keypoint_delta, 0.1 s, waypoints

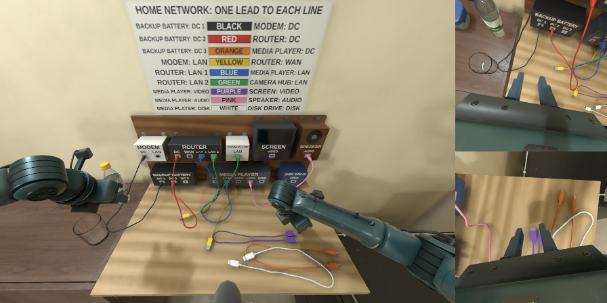R 241 506 312, 48 86 16, 33 0 -94, 33. L -318 370 299, 0 87 49, 100 0 1, 30. Base. Head 0 34. Camera 589, 0 56 83, 100 0 0

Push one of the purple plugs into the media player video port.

R480535512514502478493502473 L500500500 B500500500 E500498
